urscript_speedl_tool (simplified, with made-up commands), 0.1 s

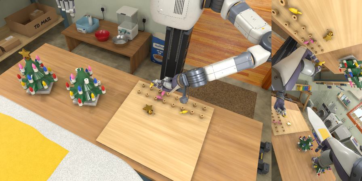R -298 460 906, 0 100 0, 12 0 -99, 11, tips 15 29 124, 15 66 125, 7 44 75, -10 40 66, -21 39 60. L 93 695 670, -90 14 41, -26 -93 -25, 3, tips 16 -34 124, 16 -58 125, 7 -45 63, -10 -43 56, -22 -42 51. Base. Camera 843, 0 74 67, 100 0 0

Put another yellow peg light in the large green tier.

right: speedl(in_tool([0.000, 0.000, 0.000, 0.00, 0.00, 0.00]), a=5)
right: rq_move(226)
right: set_thumb([0.000, 0.000, 0.000])
right: set_index([0.000, 0.000, 0.000])
right: set_middle([0.000, 0.000, 0.000])
right: set_ring([0.000, 0.000, 0.000])
right: set_little([0.000, 0.000, 0.000])
left: speedl(in_tool([-0.014, 0.038, 0.126, -0.56, 0.18, -0.35]), a=5)
left: rq_move(255)
left: set_thumb([0.001, 0.010, 0.009])
left: set_index([0.006, -0.012, 0.011])
left: set_middle([0.000, 0.000, 0.000])
left: set_ring([0.000, 0.000, 0.000])
left: set_little([0.000, 0.000, 0.000])
set_base([0.000, 0.000, 0.00])
